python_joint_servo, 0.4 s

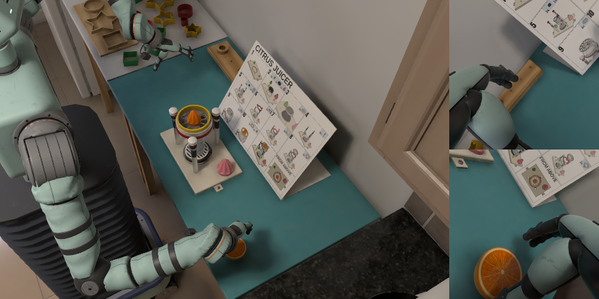R joints -8 30 23 106 80 -88 -8, 354 -437 875, 1 1 -100, 94 35 1, 81, tips 13 -7 104, 18 86 105, 4 86 105. L joints 108 55 -126 121 52 -53 126, 458 161 992, 0 0 -100, -99 10 0, 81, tips 13 23 96, 18 -101 97, 4 -102 97. Torso joints 332. Base. Camera 93 -875 1999, 28 52 -81, 88 -48 -1
right.servo_j([-0.143, 0.526, 0.407, 1.858, 1.394, -1.543, -0.135])
right.gripper.move(0.081)
right.move_thumb(0.013, -0.007, 0.104)
right.move_index(0.018, 0.086, 0.105)
right.move_middle(0.004, 0.086, 0.105)
left.servo_j([1.889, 0.961, -2.205, 2.114, 0.903, -0.928, 2.192])
left.gripper.move(0.081)
left.move_thumb(0.013, 0.023, 0.096)
left.move_index(0.018, -0.101, 0.097)
left.move_middle(0.004, -0.102, 0.097)
torso.move(0.332)
base.move(0.000, 0.000, 0.000)

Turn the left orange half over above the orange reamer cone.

right.servo_j([-0.145, 0.496, 0.395, 1.817, 1.347, -1.496, -0.189])
left.move_thumb(0.013, 0.022, 0.096)
left.move_index(0.018, -0.102, 0.096)
left.move_middle(0.004, -0.103, 0.097)
